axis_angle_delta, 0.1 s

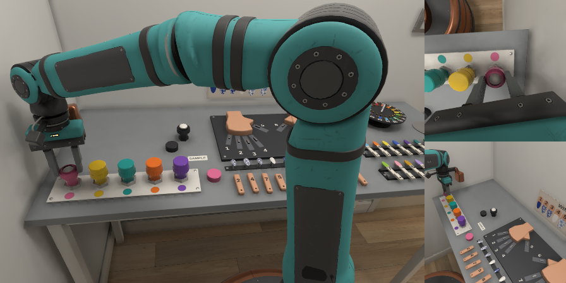R 246 610 63, -11 -5 -99, -39 92 0, 42. Camera -226 234 527, 81 3 -59, 8 -100 5

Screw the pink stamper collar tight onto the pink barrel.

position: 0.0 -0.1 -0.4; rotation: 0.00 -0.02 -1.00 16.9; gripper: 3.2
